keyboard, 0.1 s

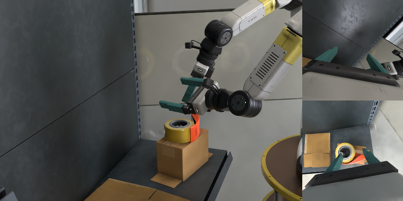R 116 521 1444, -41 91 12, 28 0 96, 75. L 56 440 1254, -73 7 68, 61 -40 69, 110. Camera 813, -2 35 94, 100 5 0

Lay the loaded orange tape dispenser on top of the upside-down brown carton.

R> d1 r1 z31
